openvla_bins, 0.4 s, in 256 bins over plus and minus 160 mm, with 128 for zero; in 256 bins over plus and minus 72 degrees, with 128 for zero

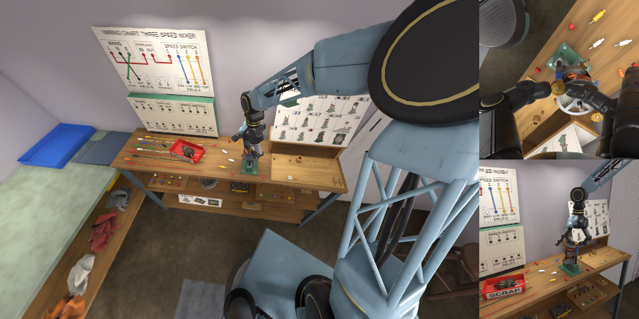R 55 -43 792, 0 59 81, -50 -70 51, 19, tips 0 -24 158, 30 110 169, 0 19 160, -30 110 169. Camera 806, 0 -58 -81

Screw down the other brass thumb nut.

128 128 128 128 128 127 29 128 127 129 128 129 127 128 129 128 128 129 127
